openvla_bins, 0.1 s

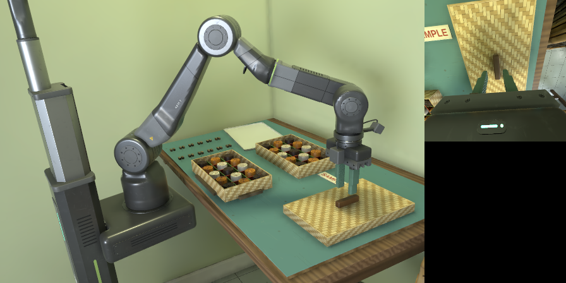R 349 116 949, 9 93 35, 40 29 -87, 34. Base. Camera 554, -10 -93 -34

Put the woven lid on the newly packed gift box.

129 132 129 127 127 128 79 128 128 128
